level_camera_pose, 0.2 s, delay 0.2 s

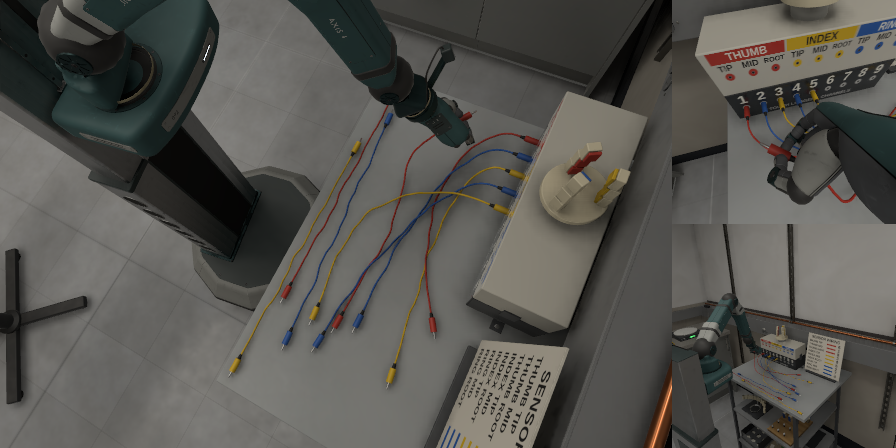R 142 824 477, 36 75 56, 45 38 -81, 1, tips 18 35 106, 19 56 107, 7 45 62. Base. Camera 945, -13 94 31, 99 13 0
R535706369536575556545538419001t500500500i500500500m500500500 B500500500

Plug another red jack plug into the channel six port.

R534705358546570554521551417000t501508496i501492496
